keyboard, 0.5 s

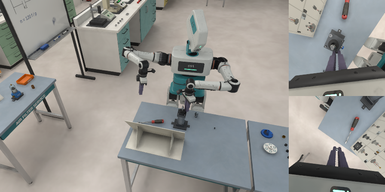R -60 1088 1300, -13 99 -3, 21 0 -98, 9. L 303 1186 1196, 0 100 0, -33 0 94, 9. Base. Camera 1348, -2 65 76, 100 3 0

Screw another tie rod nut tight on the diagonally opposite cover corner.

R> x9 L> s4 e33 x9
